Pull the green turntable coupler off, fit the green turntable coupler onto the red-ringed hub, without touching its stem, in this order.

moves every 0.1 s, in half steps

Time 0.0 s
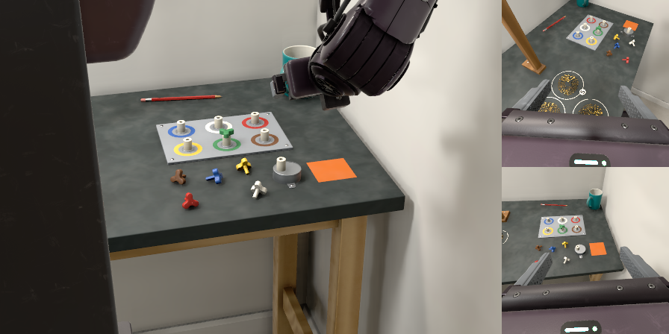C530 R524614504493552585598488516110e567521467 L400628521561560551563503422110e320567422

R499498498 L499498498
R495502504
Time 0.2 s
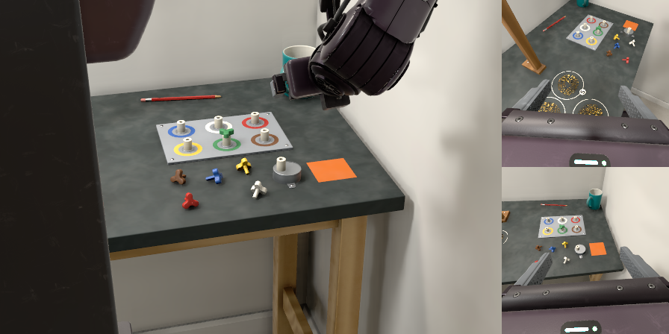C530 R524614504493552585598488516110e567521467 L400628521561560551563503422110e320567422

R489506516497498499492e500494504
R483512531493496499500e498484501
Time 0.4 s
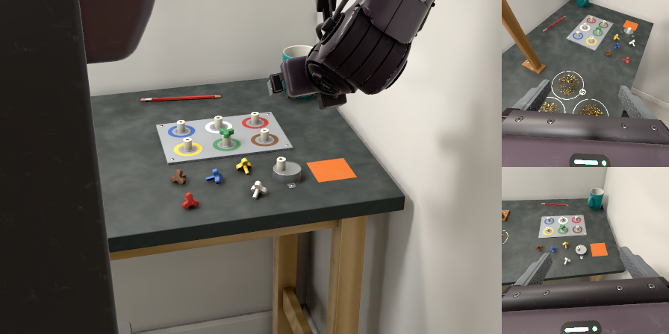C530 R522615506492553584598488517110e567521467 L400628521561560551563503422110e320567422

R476518545491494500484e499480498
R468522562489492500500e497484499
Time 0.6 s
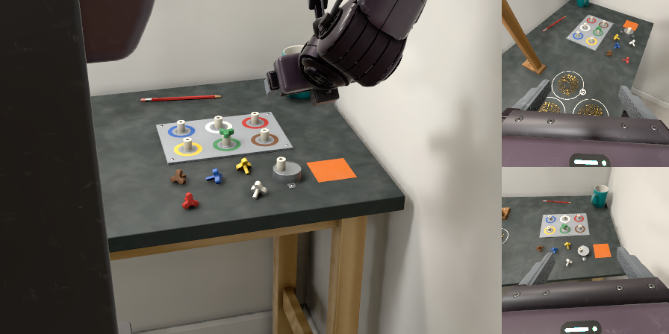C530 R519617513490556582597489520094e567519467 L400628521561560551563503422110e320567422

R463526573487490499486e497486503
R460530579484490498500 L501500497
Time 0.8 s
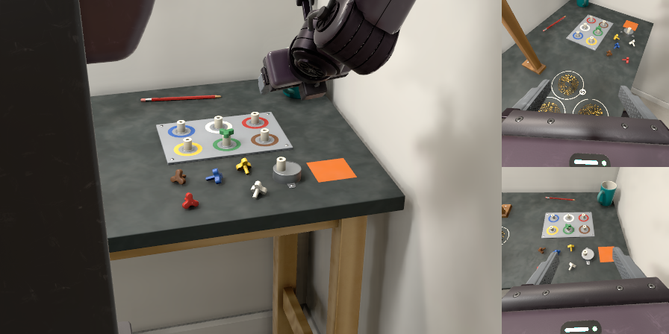C530 R515621521487560579597489524086e567518468 L400628521561560551563503422110e320567422

R459530580484490498492
R457528580487488499500
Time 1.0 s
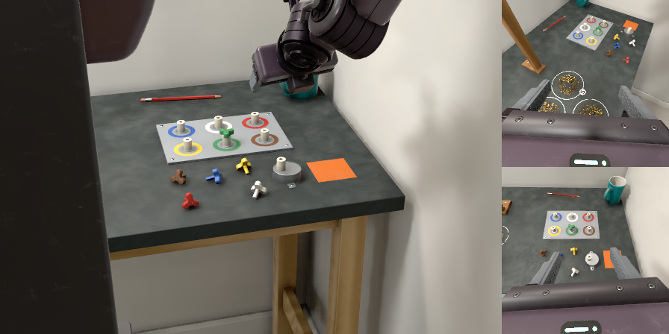C530 R510624531484564575596490528078e566519468 L400628521561560551563503422110e320567422

R459528580486488498492
R459528580484490498500
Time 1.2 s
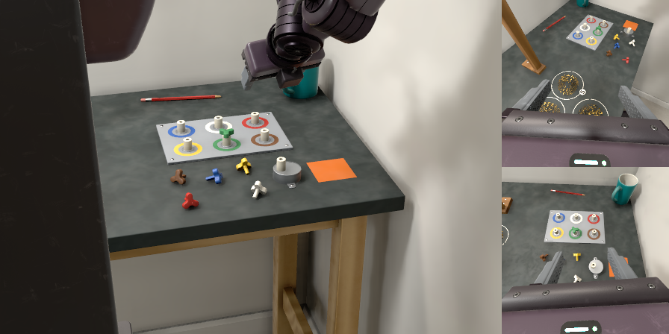C530 R506627540482568571594491532070e566522470 L400628521561560551563503422110e320567422

R459528581484490498492
R460530579484490498500
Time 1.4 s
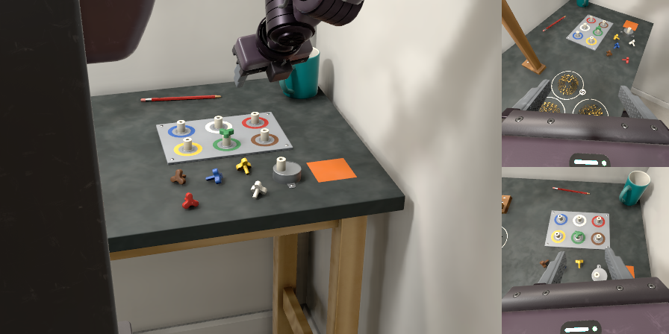C530 R502631550480572566593493536062e566527474 L400628521561560551563503422110e320567422

R460532579484488498493
R460538577484488498500
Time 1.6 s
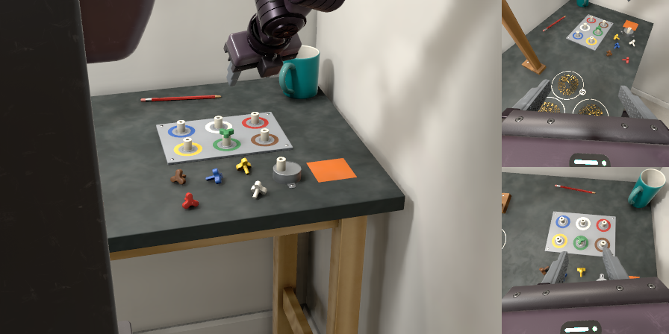C530 R498635559477576561591495541055e564532480 L400628521561560551563503422110e320567422

R460544572484490498495
R467558558487490499500e461552565
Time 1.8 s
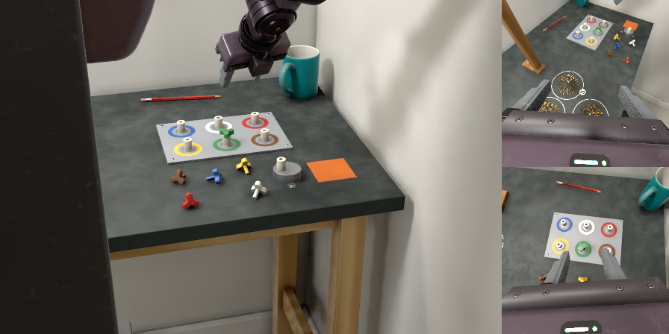C530 R493640567475579556590497544050e561539487 L400628521561560551563503422110e320567422

R474572544488492499500
R482574530490494498500
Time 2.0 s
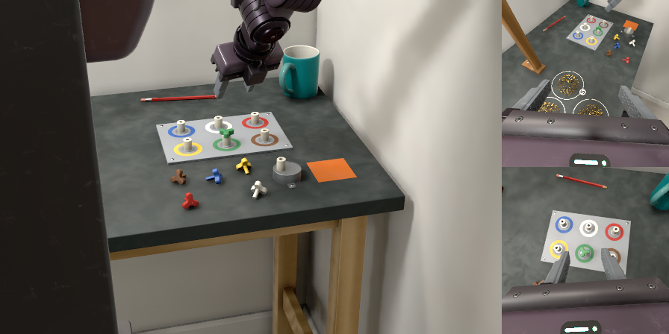C530 R491649572474582551588498547050e556544494 L400628521561560551563503422110e320567422

R487570515493494499500
R493554505496496500500
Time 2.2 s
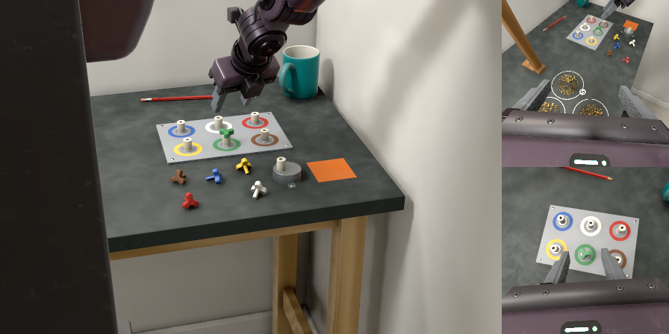C530 R490656573473583548587499549050e552549498 L400628521561560551563503422110e320567422

R496536502497498499497
R498518501498500501497
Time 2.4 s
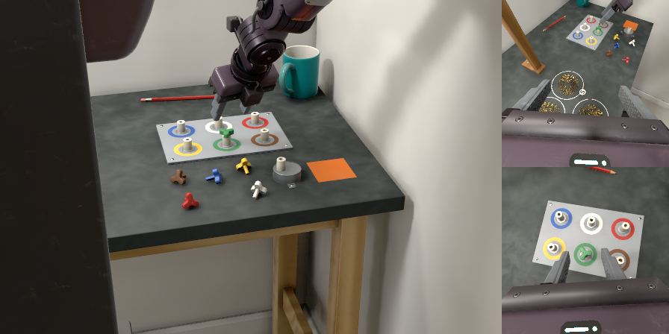C530 R489660574473584548587500549050e550552499 L400628521561560551563503422110e320567422

R497506499500500500497
hold
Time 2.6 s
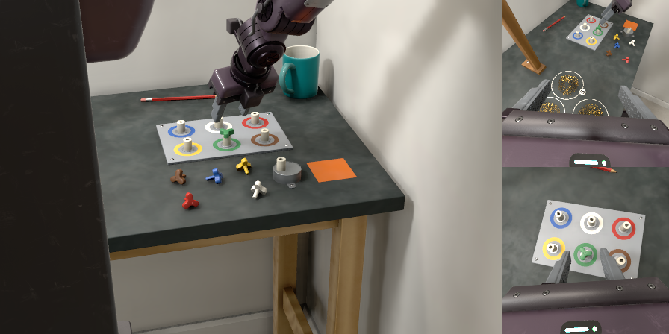C530 R489660574473584548587500549047e549552500 L400628521561560551563503422110e320567422

hold
R501498497
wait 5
R501496497
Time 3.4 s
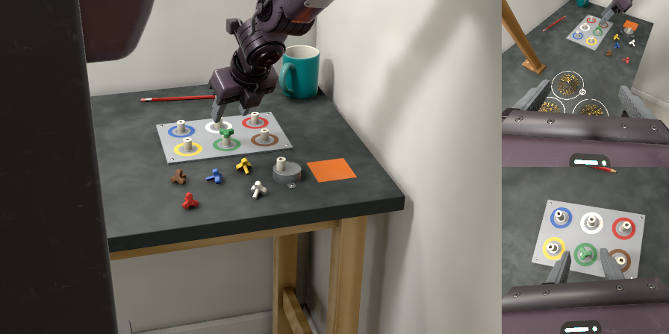C530 R489660574473584548587500549047e549552500 L400628521561560551563503422110e320567422

hold
hold
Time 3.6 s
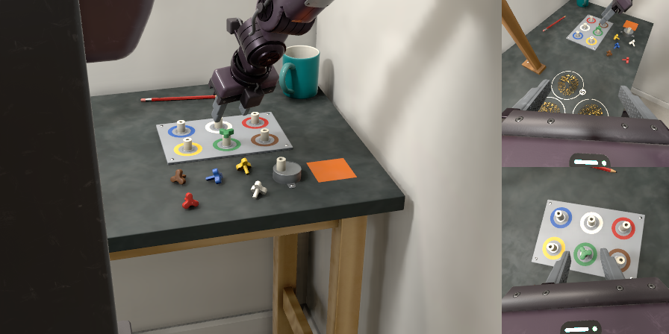C530 R489660574473584548587500549047e550552499 L400628521561560551563503422110e320567422

R497500499
R496508502
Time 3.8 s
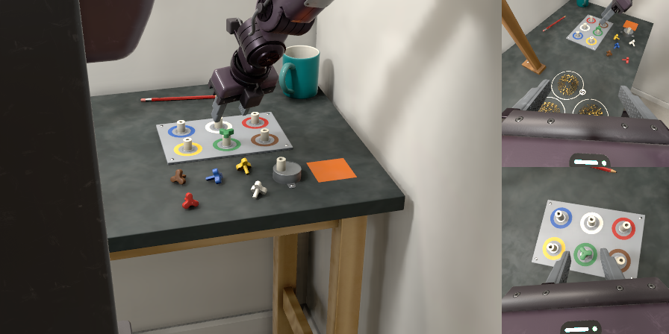C530 R489660574473584548587500549047e549552499 L400628521561560551563503422110e320567422

R495518504
R495528509
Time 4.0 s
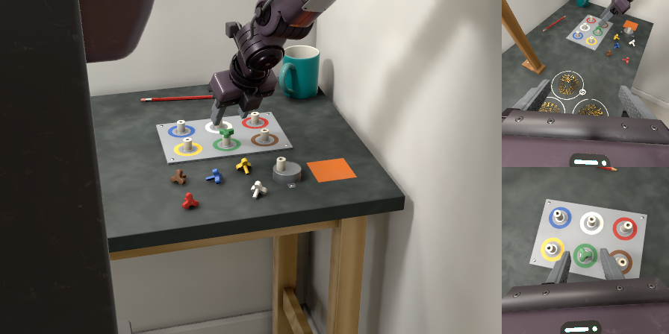C530 R489663575473584548587500549047e548554500 L400628521561560551563503422110e320567422

R493534510
R495534509
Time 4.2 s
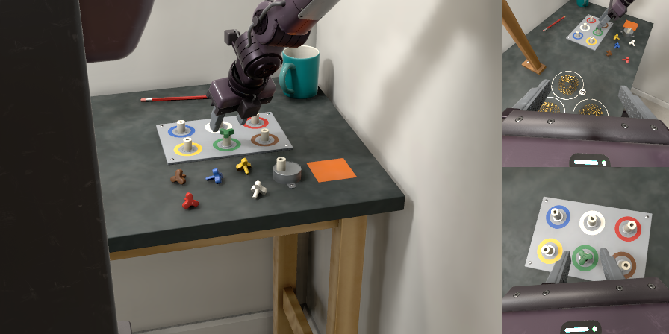C530 R488667576473584547587500549047e546556502 L400628521561560551563503422110e320567422

R496530506
R496526502
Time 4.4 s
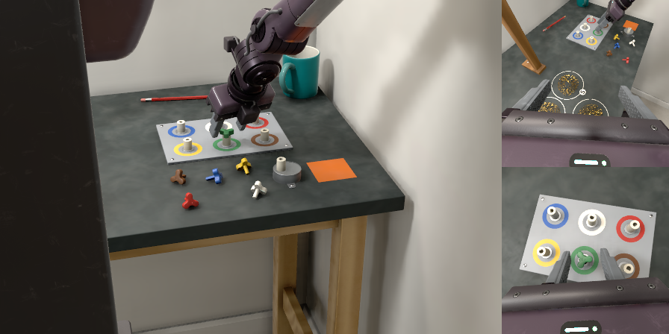C530 R488671577473584548587500549047e543559503 L400628521561560551563503422110e320567422

R497520499
R501508497
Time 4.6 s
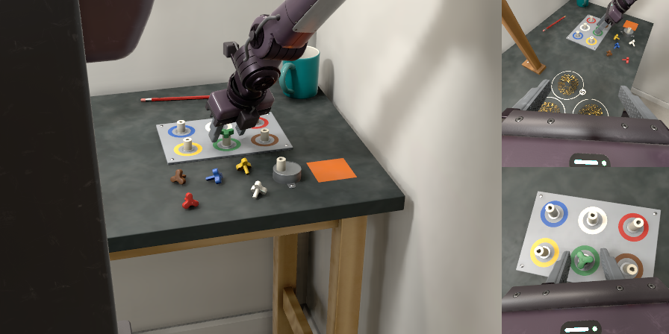C530 R488673577473584548587500549047e542560503 L400628521561560551563503422110e320567422

R501500497
hold
R499498498500500500460
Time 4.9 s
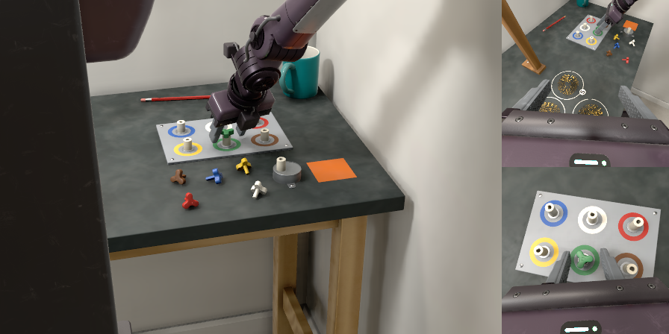C530 R488673577473584548587500549047e542560503 L400628521561560551563503422110e320567422

R499498498500500500460
R499498498500500500460
hold
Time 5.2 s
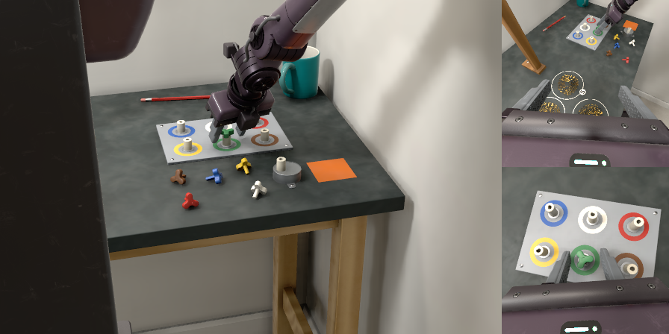C530 R488673577473584547587500549041e542560503 L400628521561560551563503422110e320567422

R499498498500500500460
hold
